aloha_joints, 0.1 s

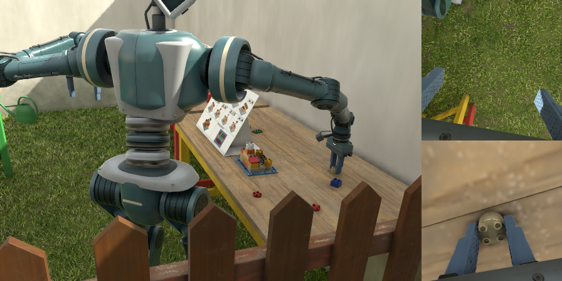R joints 68 51 -103 42 -76 59 -137, 497 -524 21, 1 0 -100, 81 59 1, 30. L joints 108 120 -94 139 92 -104 19, 199 432 283, 0 0 -100, -1 100 0, 110. Torso joints 407. Base. Camera -900 -515 653, 87 33 -37, 36 -93 2
[1.880, 2.099, -1.648, 2.420, 1.610, -1.816, 0.339, 1.00, 1.184, 0.888, -1.803, 0.739, -1.322, 1.026, -2.386, 0.28, 0.407, 0.000, 0.000, 0.000]

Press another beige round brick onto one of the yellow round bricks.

[1.880, 2.101, -1.648, 2.420, 1.610, -1.816, 0.337, 1.00, 1.218, 0.927, -1.818, 0.827, -1.351, 1.030, -2.330, 0.00, 0.407, 0.000, 0.000, 0.000]
